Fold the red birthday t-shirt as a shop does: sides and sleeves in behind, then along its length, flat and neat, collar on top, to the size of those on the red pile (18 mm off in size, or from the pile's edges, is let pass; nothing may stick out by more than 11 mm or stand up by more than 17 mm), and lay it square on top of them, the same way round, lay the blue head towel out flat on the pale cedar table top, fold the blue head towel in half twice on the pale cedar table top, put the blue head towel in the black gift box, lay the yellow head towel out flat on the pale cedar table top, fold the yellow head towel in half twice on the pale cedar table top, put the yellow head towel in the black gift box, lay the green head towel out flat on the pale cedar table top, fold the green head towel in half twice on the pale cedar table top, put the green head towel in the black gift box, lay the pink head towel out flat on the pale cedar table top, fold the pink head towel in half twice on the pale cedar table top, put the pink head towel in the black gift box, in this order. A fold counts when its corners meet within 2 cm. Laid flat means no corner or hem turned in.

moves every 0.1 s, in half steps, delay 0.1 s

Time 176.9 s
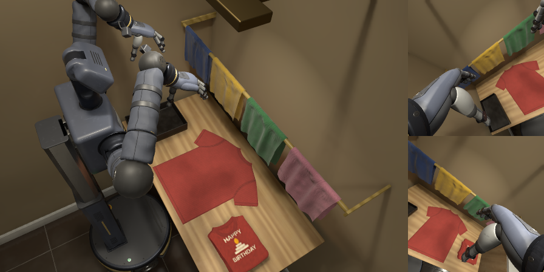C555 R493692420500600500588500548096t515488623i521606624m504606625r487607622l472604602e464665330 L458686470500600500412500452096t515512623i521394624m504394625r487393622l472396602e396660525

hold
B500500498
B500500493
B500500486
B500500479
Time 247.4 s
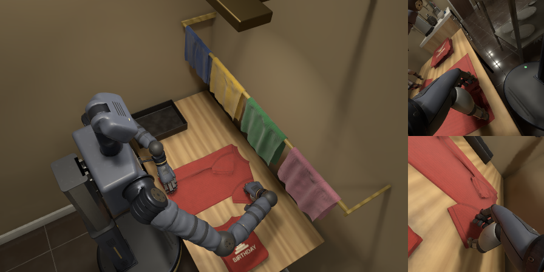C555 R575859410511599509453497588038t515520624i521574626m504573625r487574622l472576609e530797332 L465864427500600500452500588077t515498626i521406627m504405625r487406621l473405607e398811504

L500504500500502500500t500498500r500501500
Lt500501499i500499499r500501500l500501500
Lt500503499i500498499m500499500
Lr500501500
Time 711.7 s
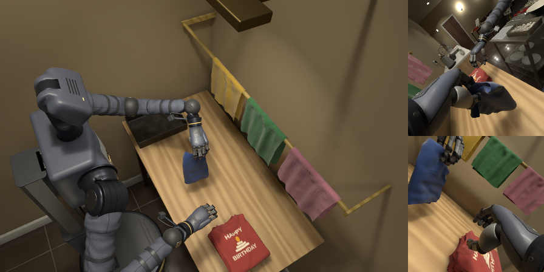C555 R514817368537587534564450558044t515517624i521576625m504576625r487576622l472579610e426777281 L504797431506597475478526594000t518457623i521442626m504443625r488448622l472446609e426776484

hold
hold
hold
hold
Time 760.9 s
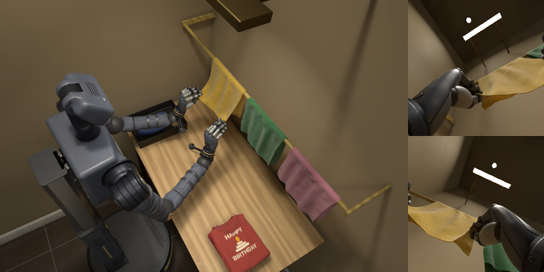C555 R531774462561457566463411476000t515536625i521549625m504549626r488547622l472549610e469813371 L508774506586458528538590521000t515463625i522451625m504452626r487453622l472451609e400807481

R494500495 L493500497
Le495498506
hold
L500500500
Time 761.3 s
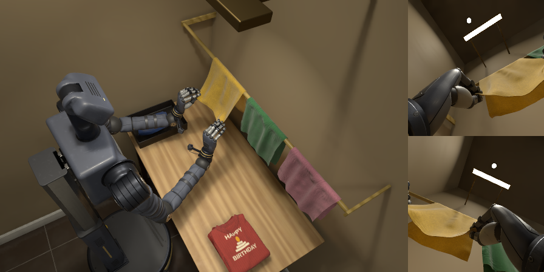C555 R530774461561456566462411476000t515536625i521549625m504549626r488547622l472549610e467813370 L506774505586458528538590521000t515463625i522451625m504452626r487453622l472451609e399807481

hold
hold
hold
hold
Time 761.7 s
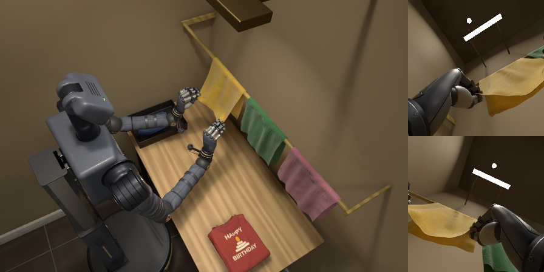C555 R530774461561456566463411476000t515536625i521549625m504549626r488547622l472549610e468813370 L506774505586458528538590521000t515463625i522451625m504452626r487453622l472451609e399807482

hold
hold
hold
hold
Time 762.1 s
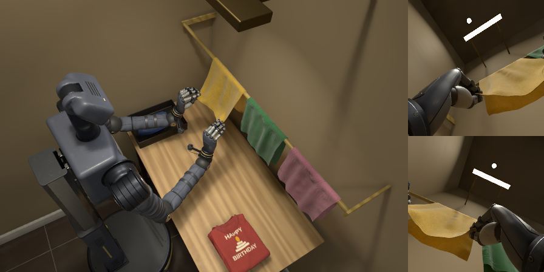C555 R530774461561456566463411476000t515536625i521549625m504549626r488547622l472549610e468813370 L506774505586458528538590521000t515463625i522451625m504452626r487453622l472451609e399807482

hold
hold
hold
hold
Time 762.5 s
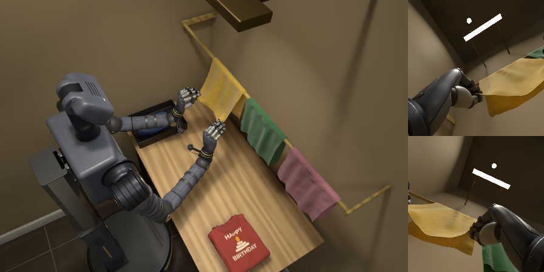C555 R530774461561456566463411476000t515536625i521549625m504549626r488547622l472549610e468813370 L506774505586458528538590521000t515463625i522451625m504452626r487453622l472451609e399807482

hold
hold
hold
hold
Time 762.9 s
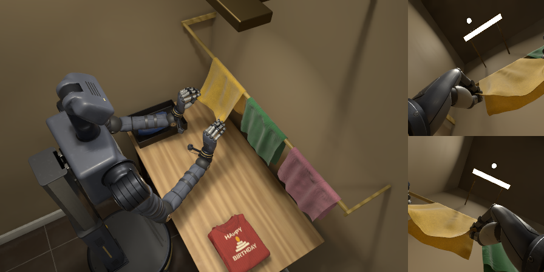C555 R530774461561456566463411476000t515536625i521549625m504549626r488547622l472549610e468813370 L506774505586458528538590521000t515463625i522451625m504452626r487453622l472451609e399807482

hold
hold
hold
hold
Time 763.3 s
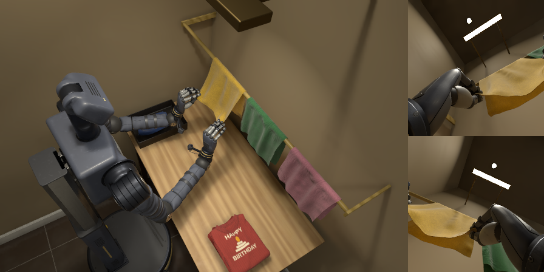C555 R530774461561456566463411476000t515536625i521549625m504549626r488547622l472549610e468813370 L506774505586458528538590521000t515463625i522451625m504452626r487453622l472451609e399807482

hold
Rt501513496i500494498m500496498 Lt501487496
Rt502519493i499491496m500494497e492500507 Lt502481493i498510496m500505497
Rt502521493i499489496e482500514 Lt502478492i498511495m500506497
